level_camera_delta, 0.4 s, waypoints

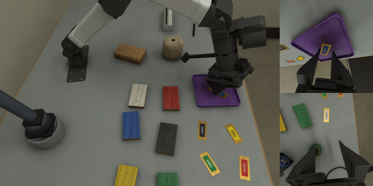R 69 436 -6, 25 94 22, 96 -22 -16, 75. L 215 532 422, 29 92 -27, 69 -1 73, 38. Camera 549, -5 79 61, 100 7 0

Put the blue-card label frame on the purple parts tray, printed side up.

R500500500 L492486501499500501513
